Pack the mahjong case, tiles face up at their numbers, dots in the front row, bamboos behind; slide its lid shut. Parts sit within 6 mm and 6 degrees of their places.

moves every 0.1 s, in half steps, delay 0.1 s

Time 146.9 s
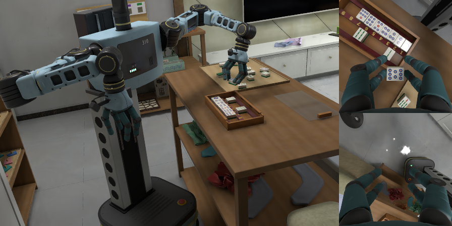C525 R452616473500600500424501565056t519464631i519536631m481536631r481464631e377578481 L555636612466591475424489565034t518525631i519475631m481474632r481526632e528573685

L477498329499408507500m500507498
L477500329496412506500
L474502328496416506500r500493499
L475512335495424504500m500507498
L475524345495432504500e570562394
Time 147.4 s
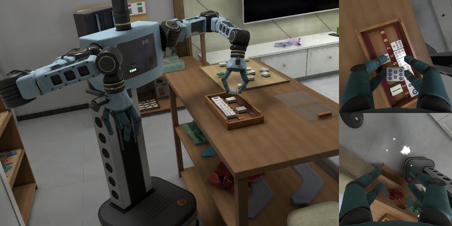C525 R452616473501600500424501565056t519464631i519536631m481536631r481464631e377578481 L552636579482590461402485511034t518525631i519475631m481474631r481526631e541581674

L480538378495450504500r500492498
L485546413496468502500m500508498
L490538450
L492524475497492499500r500492498
Lr500491498
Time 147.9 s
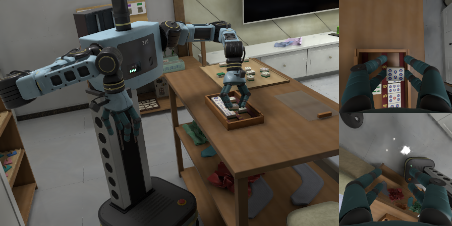C525 R452616473501600500424501565056t519464631i519536631m481536631r481464631e377578481 L549643557493590456403483480034t518525631i519475631m481474631r481526631e550591658

hold
Lm500509498
hold
hold
L503512501r500490498
L504524500499500503500
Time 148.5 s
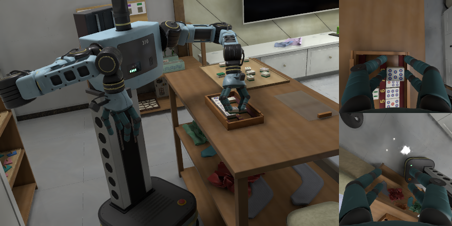C525 R452616473501600500424501565056t519464631i519536631m481536631r481464631e377578481 L549644556494589455404483479034t518525631i519475631m481474631r481526631e551592657

L504534500m500510498
L503538501
L499534503r500490498
L499526503r500489498
L500518504500500496500
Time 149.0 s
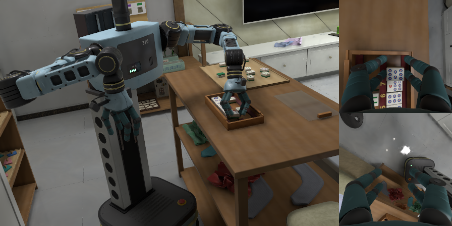C525 R452616473501600500424500565056t519464631i519536631m481536631r481464631e377578481 L549650555493589455404482479034t518525631i519475631m481474631r481526631e551593656

L501512506501500493500m500511498r500489497
L498508505503500488500
L496504506503498486500
L495504504503500488500
Lr500488497
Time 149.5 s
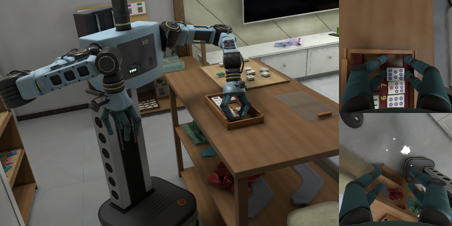C525 R451616473501600500424501565056t519464631i519536631m481536631r481464631e377578481 L549653556498590456403487479034t518525631i519475631m481475631r481526631e550594656

L497502503501500497500m500511497
hold
Lr500487497
hold
Lt500506500i500494500m500505498r500493497
Lt500511500i500489500m500498499r500500498
